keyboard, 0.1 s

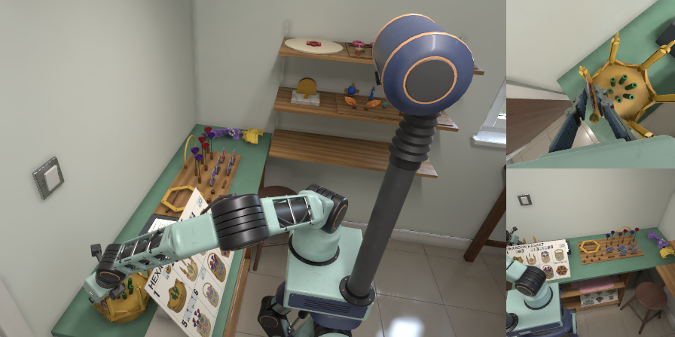R -397 857 587, -41 86 29, 56 -1 83, 20. Base. Camera 970, 3 55 83, 100 -6 0

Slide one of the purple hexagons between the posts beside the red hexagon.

> r23 w3
